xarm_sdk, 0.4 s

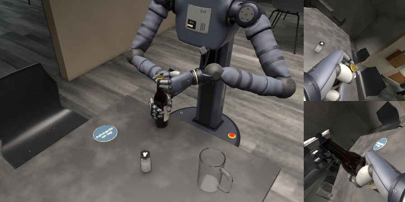R 548 121 101, 61 79 0, 79 -61 1, 14, tips 16 24 122, 21 58 123, 5 47 121, -12 54 120, -27 72 109. L 526 70 219, 19 -97 -16, -98 -19 4, 0, tips 16 -33 122, 17 -49 122, 6 -48 62, -10 -42 56, -22 -41 51. Camera 1231 648 787, -61 -52 -59, -63 77 -3
right.set_servo_cartesian([548.3, 121.3, 100.8, 75.8, -89.3, 156.6])
right.set_gripper_position(124)
right.move_thumb(16.1, 23.9, 122.0)
right.move_index(20.5, 58.4, 123.1)
right.move_middle(5.0, 47.3, 121.4)
right.move_ring(-12.1, 53.9, 120.1)
right.move_little(-27.0, 71.9, 109.0)
left.set_servo_cartesian([525.7, 69.7, 219.4, 165.6, -80.8, -64.6])
left.set_gripper_position(0)
left.move_thumb(15.5, -33.4, 122.1)
left.move_index(17.4, -49.1, 121.6)
left.move_middle(6.5, -47.5, 62.5)
left.move_ring(-10.0, -42.2, 56.1)
left.move_little(-22.0, -41.5, 50.7)

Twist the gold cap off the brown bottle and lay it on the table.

right.set_servo_cartesian([551.3, 121.5, 98.3, 148.8, -89.9, 76.3])
right.set_gripper_position(0)
right.move_thumb(17.9, 60.3, 109.3)
right.move_index(20.0, 44.9, 118.8)
right.move_middle(5.0, 44.9, 120.3)
right.move_ring(-11.4, 48.3, 118.5)
right.move_little(-26.1, 69.1, 108.2)
left.set_servo_cartesian([528.7, 69.9, 218.3, 158.5, -81.5, -51.3])
left.move_thumb(22.8, -71.4, 102.1)
left.move_index(23.4, -24.6, 106.8)
left.move_middle(6.5, -45.5, 62.8)
left.move_ring(-10.0, -43.0, 56.1)
left.move_little(-21.9, -42.3, 50.8)
